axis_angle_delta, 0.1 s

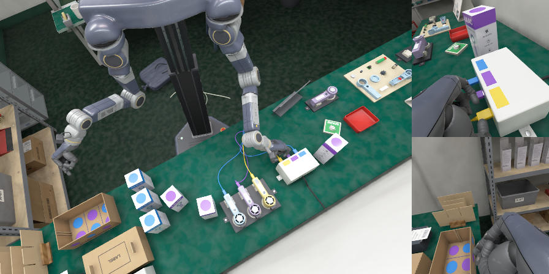R 419 -525 306, 71 -3 -71, -6 -100 -1, 0, tips 21 44 80, 17 46 124, 7 44 74, -10 40 66, -22 39 60. L 454 395 55, 39 14 -91, 32 -95 0, 15, tips 17 -27 106, 17 -70 107, 6 -44 69, -10 -41 61, -21 -40 55. Base. Camera 776 94 1111, -44 -4 -90, 16 98 -12

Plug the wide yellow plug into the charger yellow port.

right position: 0.0 0.0 0.0; thumb: 0.0 0.0 0.0; index: -0.1 0.2 0.1; middle: 0.0 0.0 0.0; ring: 0.0 -0.1 0.1; little: 0.0 0.0 0.0
left position: -1.4 -0.1 2.1; gripper: 1.4; thumb: 0.0 0.0 0.0; index: 0.0 0.1 0.0; middle: 0.0 0.0 0.4; ring: 0.0 0.0 0.4; little: 0.1 0.2 0.3
base: 0.0 0.0 0.0
